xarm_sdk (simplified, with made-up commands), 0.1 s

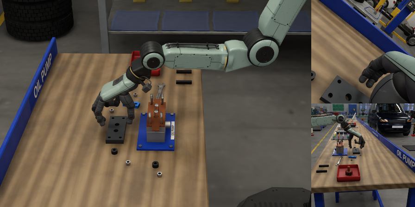R 690 115 868, 0 0 -100, 100 1 0, 68, tips 19 12 148, 31 99 150, 8 100 150, -13 48 80. Base. Camera 471 1494 1859, 5 -83 -56, -100 -5 -2
arm.set_servo_cartesian([689.9, 114.7, 868.3, -180.0, 0.1, 90.6])
arm.set_gripper_position(503)
arm.move_thumb(18.9, 12.3, 148.5)
arm.move_index(30.9, 99.1, 149.9)
arm.move_middle(8.3, 100.1, 150.1)
arm.move_ring(-13.3, 48.5, 79.6)
base.move(0.0, 0.0, 0.0)

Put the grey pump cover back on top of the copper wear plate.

arm.set_servo_cartesian([689.9, 113.4, 862.2, -180.0, 0.0, 90.5])
arm.set_gripper_position(506)
arm.move_thumb(19.0, 12.4, 148.5)
arm.move_index(30.8, 99.3, 149.9)
arm.move_middle(8.3, 100.4, 150.1)
arm.move_ring(-13.2, 48.7, 79.4)
base.move(0.1, 0.0, 0.0)
